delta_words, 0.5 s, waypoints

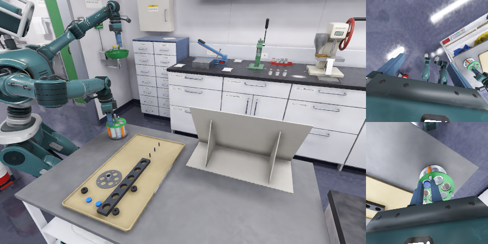R -376 498 894, 0 100 0, -31 0 95, 18. L -415 188 1381, 0 100 0, 38 0 -92, 110. Base. Camera 592, -1 49 87, 100 2 0

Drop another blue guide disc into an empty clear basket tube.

R down 1 tipaway 0 open 15 L right 0 B500500500
